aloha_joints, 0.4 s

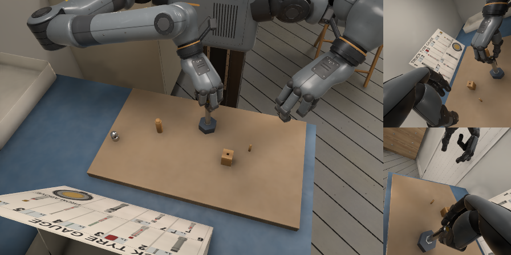R joints 73 50 -53 130 -113 77 -132, 358 60 143, 1 2 -100, 70 71 2, 14, tips 17 30 124, 25 60 125, 6 61 124, -13 41 60. L joints -12 81 43 140 107 -77 4, 407 265 236, 3 -3 -100, -74 68 -5, 44, tips 17 -16 124, 26 -77 125, 6 -77 125, -13 -40 67. Torso joints 565. Camera 851 171 726, -55 -18 -81, -28 96 -3
[-0.206, 1.412, 0.748, 2.445, 1.862, -1.341, 0.072, 0.46, 0.017, -0.016, 0.124, 0.026, -0.077, 0.125, 0.006, -0.077, 0.125, -0.013, -0.040, 0.067, 1.271, 0.867, -0.933, 2.263, -1.978, 1.338, -2.299, 0.14, 0.017, 0.030, 0.124, 0.025, 0.060, 0.125, 0.006, 0.061, 0.124, -0.013, 0.041, 0.060, 0.565]

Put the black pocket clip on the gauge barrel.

[-0.206, 1.411, 0.748, 2.445, 1.862, -1.342, 0.072, 0.46, 0.017, -0.016, 0.124, 0.026, -0.077, 0.125, 0.006, -0.077, 0.125, -0.013, -0.040, 0.066, 1.258, 0.865, -0.950, 2.267, -2.001, 1.326, -2.296, 0.01, 0.018, 0.035, 0.123, 0.025, 0.057, 0.124, 0.006, 0.059, 0.124, -0.013, 0.041, 0.060, 0.565]
